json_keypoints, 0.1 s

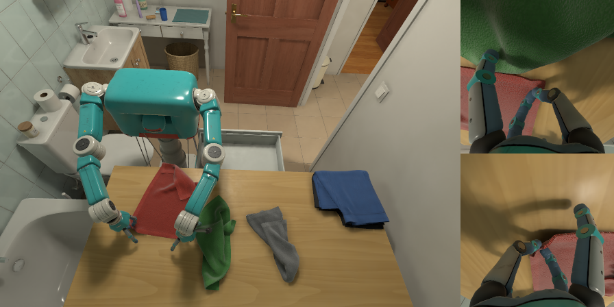R 604 -35 867, -2 12 -99, -61 79 11, 2, tips 0 0 121, 75 0 122, 0 15 122, -75 0 122. L 634 222 870, -3 -13 -99, 67 73 -11, 0, tips 0 -3 120, 77 0 121, 0 -10 122, -75 0 122. Base. Camera 883 376 1881, -57 2 -82, -3 100 4
{"right": {"points": [606.6, -49.1, 985.9, 610.4, -43.5, 865.6, 597.3, -26.6, 867.9], "thumb": [0.0, 0.0, 121.4], "index": [75.3, 0.0, 122.0], "middle": [0.0, 15.0, 121.8], "ring": [-75.5, 0.0, 121.5]}, "left": {"points": [637.7, 236.7, 988.9, 640.9, 229.0, 868.8, 627.5, 214.3, 871.0], "thumb": [0.0, -2.7, 120.0], "index": [77.3, 0.0, 120.5], "middle": [0.0, -9.6, 121.9], "ring": [-75.1, 0.0, 121.9]}, "base": [0.0, 0.0, 0.000]}

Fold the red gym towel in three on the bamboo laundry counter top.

{"right": {"points": [606.7, -49.1, 985.9, 609.9, -42.9, 865.7, 597.8, -27.1, 867.9], "thumb": [0.0, 18.5, 106.4], "index": [75.0, 0.0, 122.1], "middle": [0.0, -15.1, 101.7], "ring": [-75.4, 0.0, 121.6]}, "left": {"points": [637.9, 236.6, 988.8, 641.0, 228.8, 868.7, 627.5, 214.2, 871.0], "thumb": [0.0, -18.7, 107.5], "index": [76.0, 0.0, 121.4], "middle": [0.0, 18.4, 100.8], "ring": [-75.9, 0.0, 122.2]}, "base": [-0.1, 0.0, 0.000]}
